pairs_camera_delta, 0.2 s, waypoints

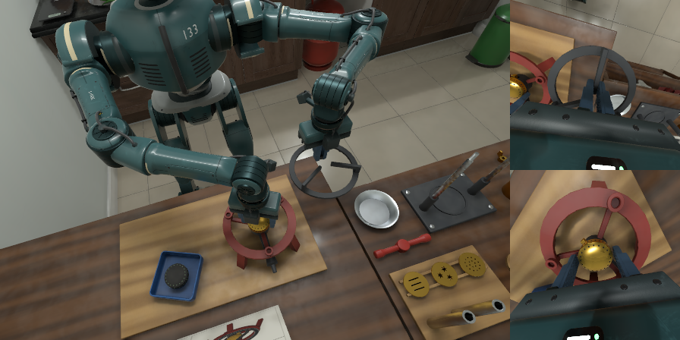R 8 127 691, 8 56 82, 97 14 -19, 63. L 168 -40 705, 9 54 84, 95 -30 9, 8. Base. Camera 1491, -9 -55 -83

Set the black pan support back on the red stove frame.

R: position x=+0 y=-1 z=-1 rotation rx=-0.1 ry=+0.1 rz=+0.0 grip=+8 | L: position x=+0 y=-1 z=-2 rotation rx=-0.3 ry=+0.1 rz=+0.0 grip=-8 | base forward=+0 left=+0 turn_left=+0.0
